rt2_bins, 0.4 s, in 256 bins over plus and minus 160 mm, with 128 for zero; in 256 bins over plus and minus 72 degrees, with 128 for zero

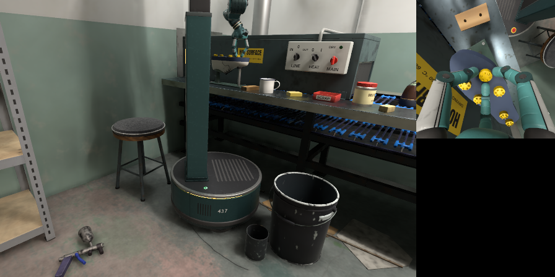R 163 341 884, -1 0 -100, -95 30 1, 31, tips 0 -24 152, 20 12 152, -21 12 152. Base. Camera -197 -1219 910, 11 93 -35, 99 -11 3

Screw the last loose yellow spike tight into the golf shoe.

0 128 127 128 128 128 218 203 128 129 128 127 128 128 129 127 128 128 128 128
